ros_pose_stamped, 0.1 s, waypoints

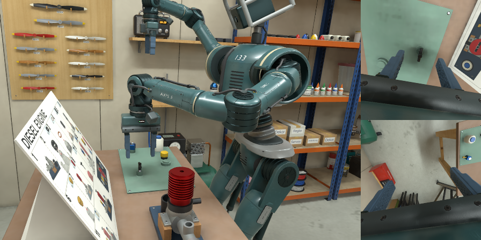R 387 -278 368, 0 0 -100, 0 100 0, 110. L 499 189 78, -1 0 -100, 100 -2 -1, 64. Base. Camera 630 991 403, -29 -92 -26, -96 29 5
right_pose: {position: {x: 0.3873, y: -0.2775, z: 0.3678}, orientation: {x: 0.001, y: 1.000, z: 0.000, w: 0.000}}
right_gripper: {position: 0.1100}
left_pose: {position: {x: 0.4992, y: 0.1893, z: 0.0778}, orientation: {x: -0.715, y: -0.699, z: 0.002, w: 0.003}}
left_gripper: {position: 0.0640}
base: {forward: 0.0000, left: 0.0000, turn_left: 0.000}

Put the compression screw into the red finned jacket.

left_pose: {position: {x: 0.5007, y: 0.1805, z: 0.0678}, orientation: {x: -0.714, y: -0.700, z: 0.002, w: 0.002}}
base: {forward: 0.0005, left: -0.0006, turn_left: 0.000}
